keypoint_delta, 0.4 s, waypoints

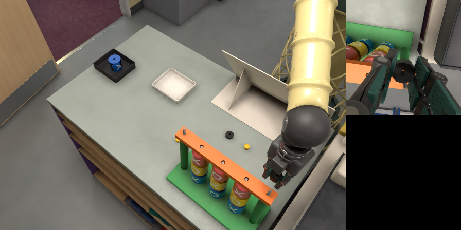R 244 747 331, 0 100 1, 65 0 -76, 26. Camera 1045, -3 82 57, 100 3 0

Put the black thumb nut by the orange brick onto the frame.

R494496480516500477485499517
